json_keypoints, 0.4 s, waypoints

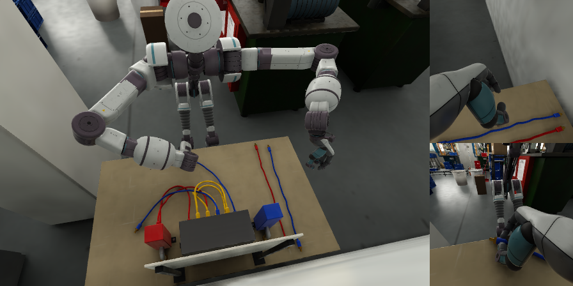R 415 -172 2, -23 -45 -86, -89 46 0, 2, tips 24 40 133, 27 71 135, 9 54 91. L 733 474 200, 48 -36 -80, 0 -91 41, 16, tips 24 -33 133, 26 -84 135, 9 -54 92. Base. Camera 1073 -98 1069, -54 13 -83, 19 98 3
{"right": {"points": [442.3, -117.6, 105.5, 424.5, -176.7, 2.1, 404.9, -166.6, 2.0], "thumb": [24.0, 39.9, 132.5], "index": [27.1, 70.9, 134.6], "middle": [9.0, 53.9, 91.4]}, "left": {"points": [674.7, 517.9, 296.0, 732.6, 458.2, 207.7, 732.5, 490.8, 192.9], "thumb": [23.9, -32.8, 133.2], "index": [25.6, -83.6, 134.8], "middle": [8.9, -54.3, 92.3]}, "base": [0.0, 0.0, 0.000]}

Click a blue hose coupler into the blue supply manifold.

{"right": {"points": [444.7, -112.4, 127.0, 427.6, -171.4, 23.4, 409.6, -162.6, 23.3], "thumb": [26.9, 60.4, 123.1], "index": [31.1, 53.0, 124.5], "middle": [9.0, 53.9, 84.7]}, "left": {"points": [674.8, 517.9, 296.0, 732.7, 458.1, 207.6, 732.6, 490.7, 192.8], "thumb": [23.9, -32.9, 133.2], "index": [25.6, -83.5, 134.8], "middle": [8.9, -54.5, 91.9]}, "base": [0.1, 0.0, 0.000]}
